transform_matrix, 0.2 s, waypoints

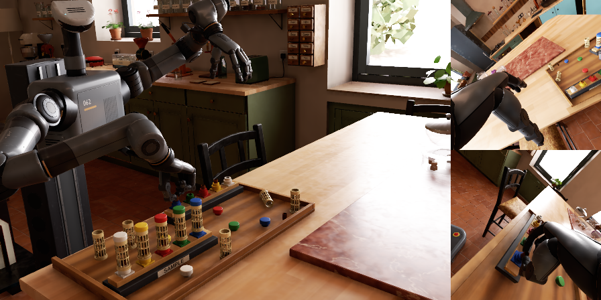R 496 -208 67, 0 1 -100, 26 97 1, 1, tips 17 32 108, 25 56 109, 6 44 71, -13 41 63. L 504 161 334, 0 0 -100, -97 26 0, 96, tips 17 13 122, 29 -106 123, 6 -107 125, -18 -107 121. Camera 1048 -1196 549, -37 88 -30, 93 37 -4
right matrix: -0.965 0.262 0.000 0.496 0.262 0.965 0.007 -0.208 0.002 0.006 -1.000 0.067; gripper: 0.001; thumb: 0.017 0.032 0.108; index: 0.025 0.056 0.109; middle: 0.006 0.044 0.071; ring: -0.013 0.041 0.063
left matrix: -0.255 -0.967 0.001 0.504 -0.967 0.255 0.001 0.161 -0.001 0.000 -1.000 0.334; gripper: 0.096; thumb: 0.017 0.013 0.122; index: 0.029 -0.106 0.123; middle: 0.006 -0.107 0.125; ring: -0.018 -0.107 0.121

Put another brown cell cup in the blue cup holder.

right matrix: -0.965 0.261 0.000 0.496 0.261 0.965 0.006 -0.208 0.001 0.006 -1.000 0.065; gripper: 0.000; thumb: 0.018 0.034 0.107; index: 0.025 0.054 0.109; ring: -0.013 0.041 0.064
left matrix: -0.255 -0.967 0.001 0.504 -0.967 0.255 0.001 0.161 -0.001 -0.001 -1.000 0.334
